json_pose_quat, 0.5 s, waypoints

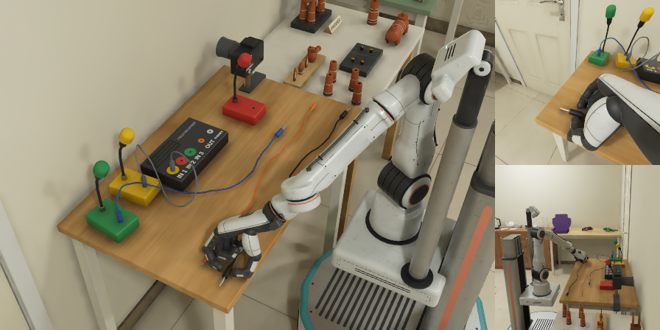R 358 484 -2, -5 50 -86, 100 10 0, 11, tips 25 43 154, 25 90 156, 9 61 105, -14 57 94, -30 56 85. Base. Camera -146 1281 1266, 35 -64 -69, -88 -48 0
{"arm": {"position": [0.358, 0.484, -0.002], "rotation": [0.192, -0.649, -0.715, -0.175], "gripper": 0.011, "thumb": [0.025, 0.043, 0.154], "index": [0.025, 0.090, 0.156], "middle": [0.009, 0.061, 0.105], "ring": [-0.014, 0.057, 0.094], "little": [-0.030, 0.056, 0.085]}, "base": [0.000, 0.000, 0.000]}

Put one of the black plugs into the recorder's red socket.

{"arm": {"position": [0.357, 0.484, -0.007], "rotation": [0.190, -0.652, -0.712, -0.175], "gripper": 0.005, "thumb": [0.025, 0.048, 0.155], "index": [0.026, 0.086, 0.157]}}
